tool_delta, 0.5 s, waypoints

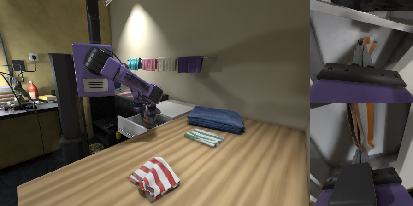R -11 451 1064, 8 98 16, 68 -17 71, 7. L -109 453 1155, 15 99 9, 68 -16 71, 6. Base. Camera 1230, 0 26 97, 100 -1 0

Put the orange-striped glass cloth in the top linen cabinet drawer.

R498432531497500500497 L501430530497500500494 B500500500
